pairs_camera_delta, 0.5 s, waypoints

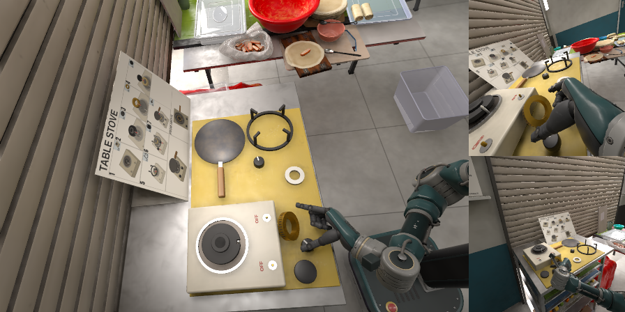R 182 187 679, -78 24 58, -3 -94 35, 68, tips 15 -10 124, 15 102 125, 6 44 74, -10 40 66, -21 39 59. Base. Camera 1622, -12 -45 -88

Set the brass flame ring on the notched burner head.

position x=-26 y=+7 z=+19 rotation rx=-1.0 ry=-0.1 rz=+0.2 grip=-31 thumb thumb_x=+0 thumb_y=+19 thumb_z=+4 index index_x=+0 index_y=-17 index_z=+4 middle middle_x=+0 middle_y=+0 middle_z=-4 ring ring_x=+0 ring_y=+0 ring_z=-3 little little_x=+1 little_y=+1 little_z=-3 | base forward=+0 left=+0 turn_left=+0.0
